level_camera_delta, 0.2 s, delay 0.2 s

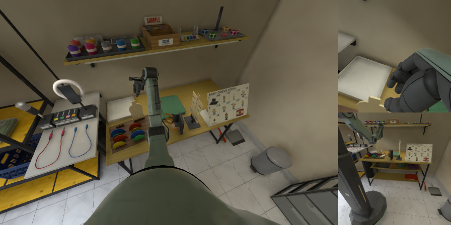R -240 540 655, -35 93 -12, -31 0 95, 19, tips 20 37 149, 31 75 150, 8 75 149, -13 48 80. Base. Head -10 49. Camera 1679, 0 76 65, 100 0 0

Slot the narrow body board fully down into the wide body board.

R467526502500488502499t499500499i500500500m500500500r500500500 B500500500
